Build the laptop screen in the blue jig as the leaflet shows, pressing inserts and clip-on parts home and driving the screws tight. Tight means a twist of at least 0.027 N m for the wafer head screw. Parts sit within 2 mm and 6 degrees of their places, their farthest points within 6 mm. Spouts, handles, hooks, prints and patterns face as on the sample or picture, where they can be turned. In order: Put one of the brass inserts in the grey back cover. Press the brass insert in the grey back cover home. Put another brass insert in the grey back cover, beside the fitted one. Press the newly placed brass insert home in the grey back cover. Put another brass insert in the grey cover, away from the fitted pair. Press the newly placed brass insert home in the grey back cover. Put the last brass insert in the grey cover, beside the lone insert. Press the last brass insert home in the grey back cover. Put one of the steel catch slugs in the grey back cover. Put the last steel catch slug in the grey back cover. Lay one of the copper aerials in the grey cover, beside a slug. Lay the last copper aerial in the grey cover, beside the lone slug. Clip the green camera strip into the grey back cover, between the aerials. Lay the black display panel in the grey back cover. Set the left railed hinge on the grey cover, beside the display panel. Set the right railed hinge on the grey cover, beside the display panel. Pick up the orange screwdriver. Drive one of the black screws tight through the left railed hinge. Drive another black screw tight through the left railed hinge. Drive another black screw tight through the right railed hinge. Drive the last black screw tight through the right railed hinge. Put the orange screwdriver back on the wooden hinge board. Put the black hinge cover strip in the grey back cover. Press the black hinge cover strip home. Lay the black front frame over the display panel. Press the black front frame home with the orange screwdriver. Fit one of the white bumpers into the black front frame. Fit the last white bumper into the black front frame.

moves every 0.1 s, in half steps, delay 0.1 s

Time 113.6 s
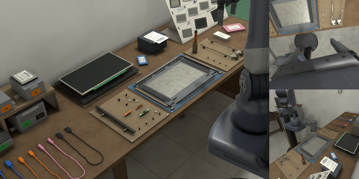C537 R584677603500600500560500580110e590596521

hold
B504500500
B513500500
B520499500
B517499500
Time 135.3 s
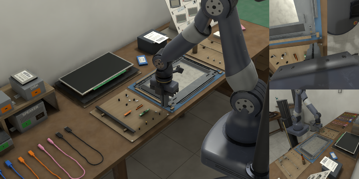C537 R515745550499600499578500437004e559619523

R531510532502514499500
R516516517
R505512507
R501504502500500500500
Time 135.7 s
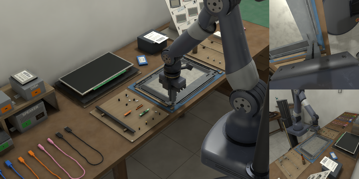C537 R523747558500600500570500428004e560619527

hold
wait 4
R501506497
R499510498
R499508498
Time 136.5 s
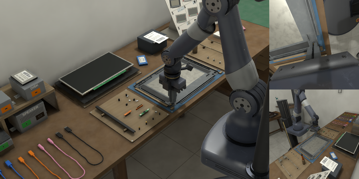C537 R523748558500600500570500428004e560619528

R500504500
R502504499
hold
R502502499
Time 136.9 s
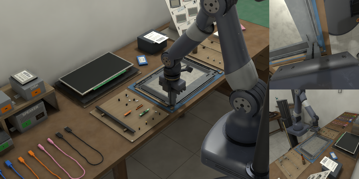C537 R523750558500600500570500428004e558620529

hold
hold
R500498500
R500494500
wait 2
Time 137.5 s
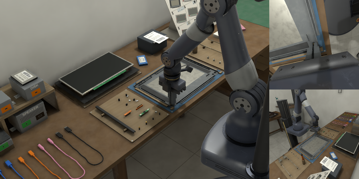C537 R522749558500600500570500428004e559620529

R502502499
hold
R500504500
R501504502
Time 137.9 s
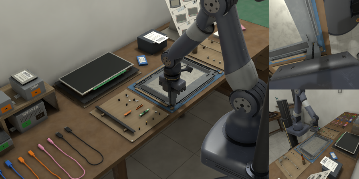C537 R523750558500600500570500428004e559620529

hold
hold
hold
R502500499500500500510
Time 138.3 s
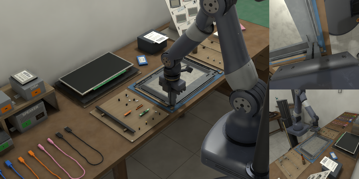C537 R522750558500600500570500428004e558620529

R502500499500500500506
R502498499500500500497
R500494500500500500497
R503492501502500499497
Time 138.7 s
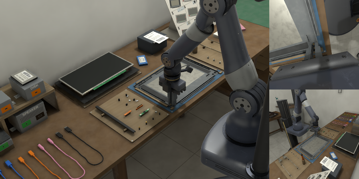C537 R523750558500600500570500428004e558620529

R503492503507500495500
R506494504512502488500
R507496506517502479500
R509496507523500473500
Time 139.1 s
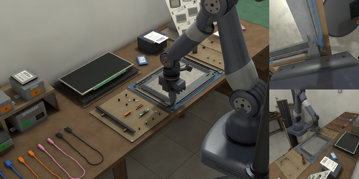C537 R523749558504600505569501428000e558620527

R508496509526500474500
R508496509526500474500
R507496506521500478500
R506496504517500484500
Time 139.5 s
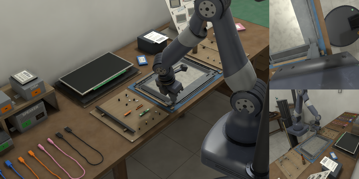C537 R525748560523595522569500428000e552621525

hold
R503500501
R501500502500500500500
hold
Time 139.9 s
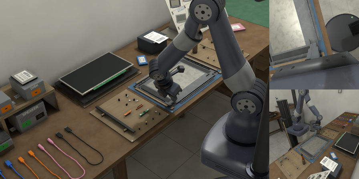C537 R525748561530591529569500428000e549623524

R502500499
hold
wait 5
R502504499
R502510499
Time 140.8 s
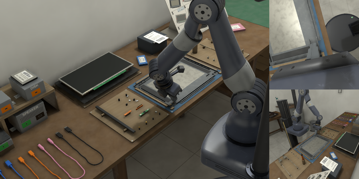C537 R525748561530591530569500428000e549623524

R502510499
R502510499
R502512499
R502516499
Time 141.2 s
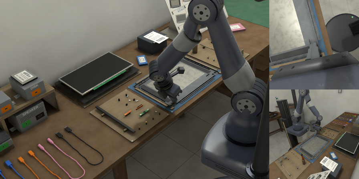C537 R525749560530591530569501428000e547623524

hold
hold
R502500499
R500486496498500501514
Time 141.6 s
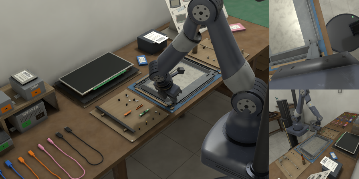C537 R525749560530590530569501428000e547624524

R489476485494496502500
R472474471490490507500
R454484454485484511500
R440494443480478515500
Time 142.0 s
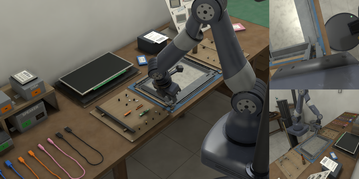C537 R522745557527592527572499430014e550621522

R434498437477476517500
R432498434477476517500
R432500434477476517500
R433500435477476517500
